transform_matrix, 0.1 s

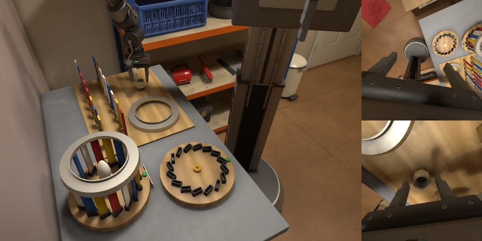R -37 -556 67, 0 0 -100, 15 -99 0, 60. L 457 -1 546, 0 0 -100, 0 -100 0, 110. Base. Camera 954 -221 759, -72 -10 -68, -14 99 0
right matrix: 0.989 0.148 0.000 -0.037 0.148 -0.989 0.003 -0.556 0.000 -0.003 -1.000 0.067; gripper: 0.060
left matrix: 1.000 0.001 0.000 0.457 0.001 -1.000 0.001 -0.001 0.000 -0.001 -1.000 0.546; gripper: 0.110
base: 0.000 0.000 0.000

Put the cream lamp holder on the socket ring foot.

right matrix: 0.989 0.148 -0.001 -0.036 0.148 -0.989 0.002 -0.556 -0.001 -0.002 -1.000 0.046
